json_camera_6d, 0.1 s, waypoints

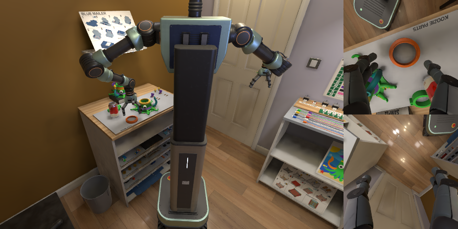R 709 -231 1388, -1 84 54, -100 -3 3, 126, tips 0 -75 146, 12 74 147, -12 74 147. L -295 -16 1292, -1 84 54, -92 21 -34, 102, tips 0 60 145, 12 -59 147, -12 -59 147. Base. Camera 1625, 1 -84 -54
{"right": {"position": [0.709, -0.231, 1.388], "rotation": [-0.039, 0.536, -0.843, -0.999, -0.030, 0.027], "gripper": 0.126, "thumb": [0.000, -0.075, 0.146], "index": [0.012, 0.074, 0.147], "middle": [-0.012, 0.074, 0.147]}, "left": {"position": [-0.295, -0.016, 1.292], "rotation": [0.401, 0.495, -0.771, -0.916, 0.208, -0.344], "gripper": 0.102, "thumb": [0.000, 0.060, 0.145], "index": [0.012, -0.059, 0.147], "middle": [-0.012, -0.059, 0.147]}, "base": [0.000, 0.000, 0.000]}

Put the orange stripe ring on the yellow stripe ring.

{"right": {"position": [0.710, -0.230, 1.388], "rotation": [-0.039, 0.537, -0.843, -0.999, -0.030, 0.027], "gripper": 0.126, "thumb": [0.000, -0.075, 0.146], "index": [0.012, 0.074, 0.147], "middle": [-0.012, 0.074, 0.147]}, "left": {"position": [-0.301, -0.004, 1.294], "rotation": [0.413, 0.495, -0.765, -0.911, 0.215, -0.352], "gripper": 0.102, "thumb": [0.000, 0.060, 0.145], "index": [0.012, -0.059, 0.147], "middle": [-0.012, -0.059, 0.147]}, "base": [0.000, 0.000, 0.000]}
